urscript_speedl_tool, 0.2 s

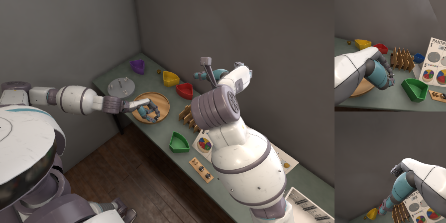R 165 437 464, -21 54 82, 97 -1 25, 119, tips 21 -14 152, 30 130 154, 6 130 154. L -75 884 578, 63 70 -35, -49 0 -87, 10, tips 21 -37 153, 23 -78 155, 9 -55 79. Base. Camera 1024, -1 82 57, 100 1 0

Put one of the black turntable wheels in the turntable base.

speedl(in_tool([0.000, 0.000, 0.000, 0.00, 0.00, 0.00]), a=5) # right
rq_move(0) # right
set_thumb([0.000, 0.000, 0.000]) # right
set_index([0.000, 0.000, 0.000]) # right
set_middle([0.000, 0.000, 0.000]) # right
speedl(in_tool([-0.136, -0.059, -0.153, 0.19, 0.09, -0.17]), a=5) # left
rq_move(255) # left
set_thumb([0.000, 0.000, 0.000]) # left
set_index([0.000, 0.000, 0.000]) # left
set_middle([0.000, 0.000, 0.000]) # left
set_base([0.000, 0.000, 0.00])
